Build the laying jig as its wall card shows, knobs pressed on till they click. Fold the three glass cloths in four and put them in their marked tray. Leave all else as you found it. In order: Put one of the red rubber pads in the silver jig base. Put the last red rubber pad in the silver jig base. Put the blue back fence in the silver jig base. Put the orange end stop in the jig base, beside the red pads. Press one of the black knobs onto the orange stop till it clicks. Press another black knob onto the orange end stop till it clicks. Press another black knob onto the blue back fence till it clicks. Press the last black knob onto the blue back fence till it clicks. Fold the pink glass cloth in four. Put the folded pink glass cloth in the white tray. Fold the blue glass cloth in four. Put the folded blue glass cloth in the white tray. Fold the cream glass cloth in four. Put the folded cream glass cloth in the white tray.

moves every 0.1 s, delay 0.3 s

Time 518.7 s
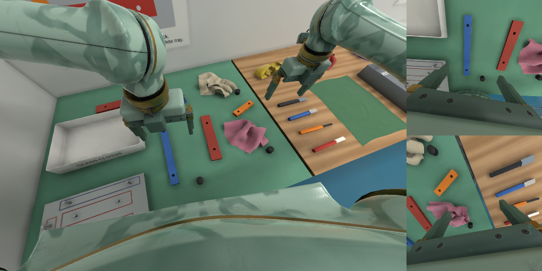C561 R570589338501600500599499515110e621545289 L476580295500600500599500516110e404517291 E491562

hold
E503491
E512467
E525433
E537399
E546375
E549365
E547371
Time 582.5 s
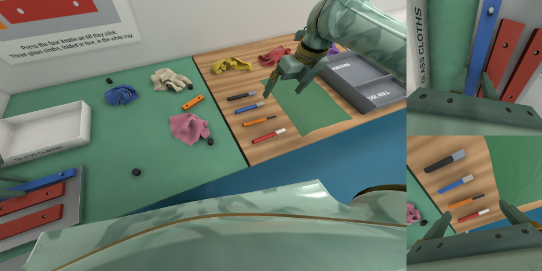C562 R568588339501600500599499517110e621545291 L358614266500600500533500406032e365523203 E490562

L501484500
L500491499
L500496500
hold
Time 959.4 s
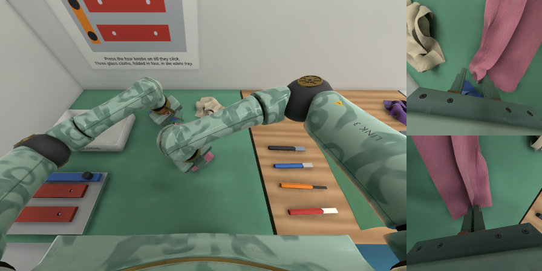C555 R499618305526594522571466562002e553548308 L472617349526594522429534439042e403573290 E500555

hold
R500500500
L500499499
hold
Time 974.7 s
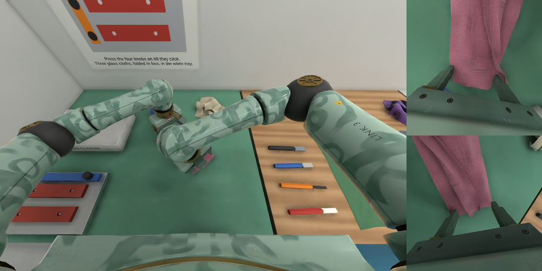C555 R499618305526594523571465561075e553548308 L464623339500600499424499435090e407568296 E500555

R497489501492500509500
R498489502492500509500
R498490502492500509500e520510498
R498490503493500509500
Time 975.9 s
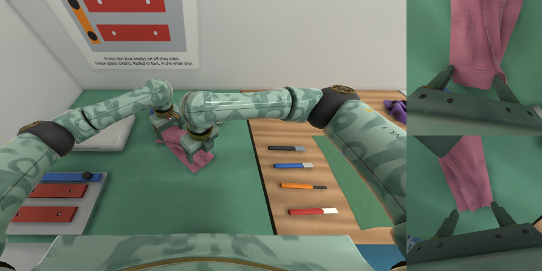C555 R497609308500600500575500566075e569553307 L464623339500600499424499435090e407568295 E500555

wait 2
R500500500500500500460
R500500500500500500460
R500500499500500500460
R500500499500500500470
hold
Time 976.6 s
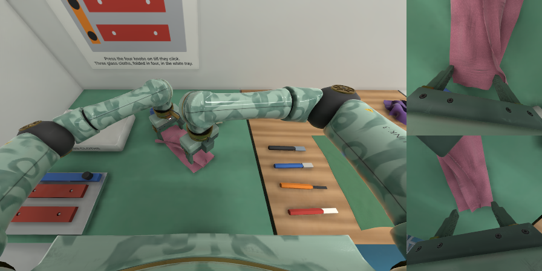C555 R497609307500600500575500566066e569553307 L464623339500600499424499435090e407568296 E500555

R500499500
R501500501
R503503504
R506507507499500500500
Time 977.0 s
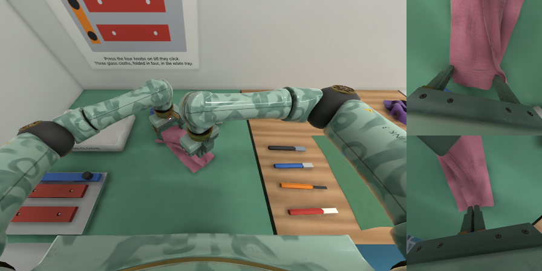C555 R497609307500600500575500566003e569553307 L464623339500600499424499435090e407568296 E500555

R509510510
R510512512
R510513512
R508514510
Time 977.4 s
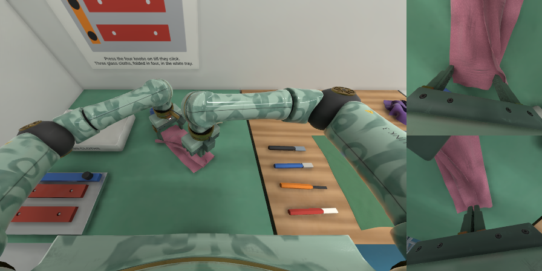C555 R499610309500600499575500566003e571554306 L464623339500600499424499435090e407568296 E500555

R505516506
R502516502
R501513500
R500508500
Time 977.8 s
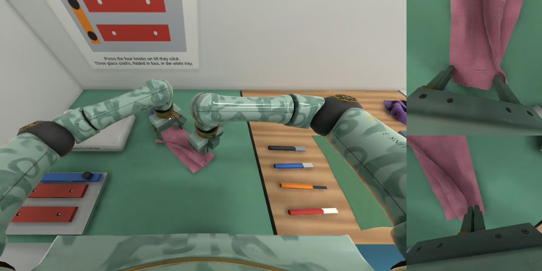C555 R503616314500600499575501566003e574558305 L464623339500600499424499435090e407568296 E500555

R500503500
hold
R500500499
hold
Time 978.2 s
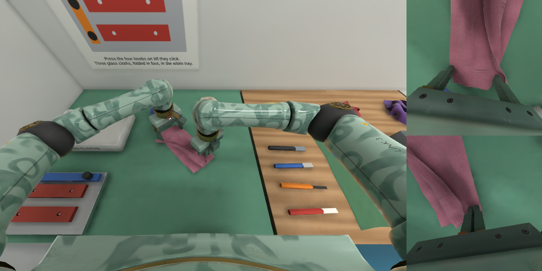C555 R503622315500600499575501566003e574562303 L464623339500600499424499435090e407568296 E500555

hold
R500500500
R500501500
hold
R500501499
R500502499
hold
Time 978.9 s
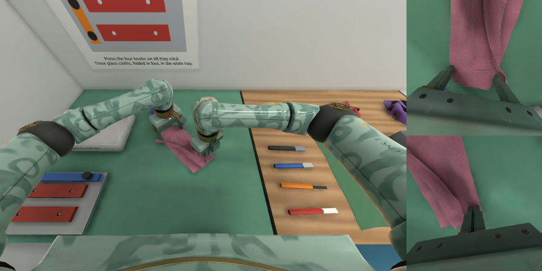C555 R503622315500600499575501566003e574562303 L464623339500600499424499435090e407568296 E500555

R500501499
hold
hold
R498501498500500501522
R494501494
R493501493
R496501496
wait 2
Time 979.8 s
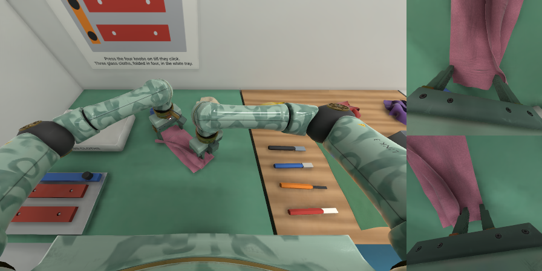C555 R502622313499600499576501566025e574562303 L464623339500600499424499435090e407568296 E500555

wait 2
R497501497499500500522
R493501493
R493501494
R496501496500500500497
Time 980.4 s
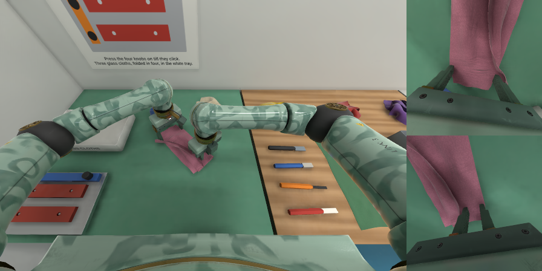C555 R501622313499600500575501566028e573562303 L464623339500600499424499435090e407568296 E500555

hold
R499501498
hold
hold
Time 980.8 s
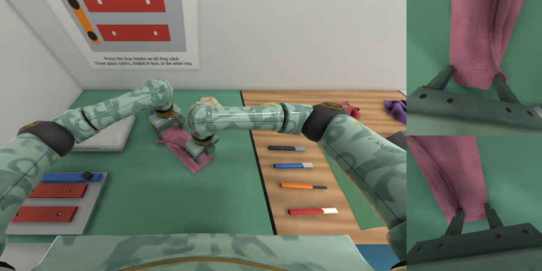C555 R499622311500600499576500565044e571562304 L464623339499600499424499435090e407568296 E500555

hold
R497501496500500501524
R494501493
R493501492
R496501496499500500500
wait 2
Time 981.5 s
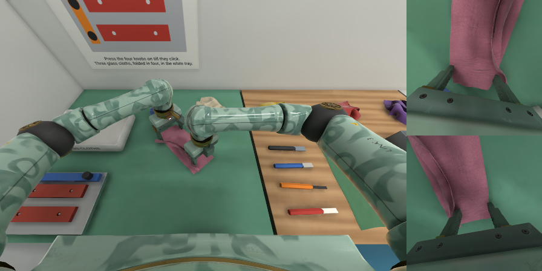C555 R498622310499600500576501565068e570562304 L464623339500600499424499435090e407568296 E500555

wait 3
R497501497500500501521
R493501494
R493501493
hold
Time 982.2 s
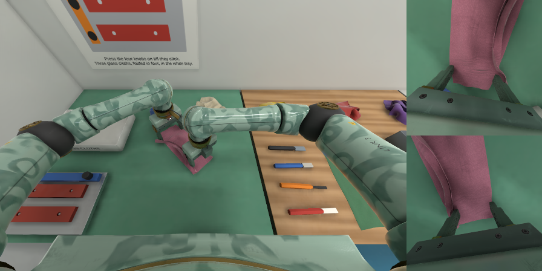C555 R497622309500600499576500565069e569562304 L464623339499600499424499435090e407568296 E500555

R498501497
hold
hold
hold
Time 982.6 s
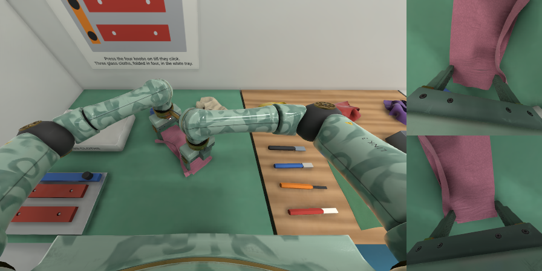C555 R495622308500600500576500565090e567562304 L464623339500600499424499435090e407568296 E500555

hold
R499495498 L500496499
R499490498 L500491499
R501483499499500500500 L501484499
R503479498 L503481497
R507480494500499500500 L507484492
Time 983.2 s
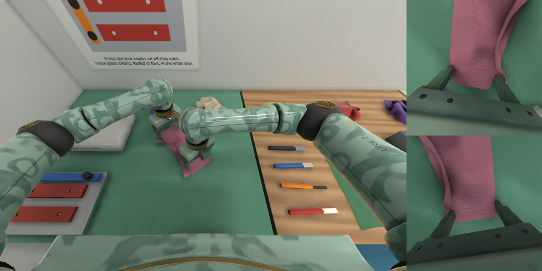C555 R495621307500600500576501565090e567562304 L464622339499600499424499435090e407567295 E500555

R512483491500498500500 L510489488501500500500
R515486488500497500500 L513494485
R516487486500497500500 L515496483
R517488486499497500500 L516497482
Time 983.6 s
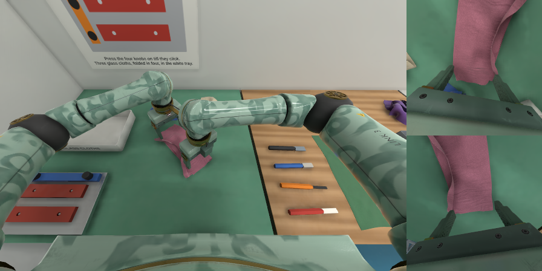C555 R497613306499600499575501566090e569556306 L466615337500600499424499435090e406564297 E500555

R517488486499497500500 L516497482499500500500
R513490489 L513497485
R509493491500499499500 L509498489
R505497495500499499500 L504499495
